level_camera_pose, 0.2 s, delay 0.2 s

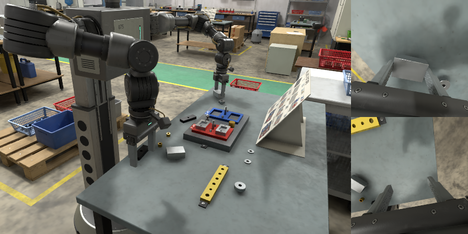R -82 421 613, 0 100 0, -46 0 -89, 80. L 289 536 1482, 0 100 0, 34 0 -94, 69. Base. Camera 1422, 1 44 90, 100 -3 0
R479605403500600500454500411080 L572634621500600500534500406069 B500500500

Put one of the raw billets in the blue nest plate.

L569624607500600500521500402059
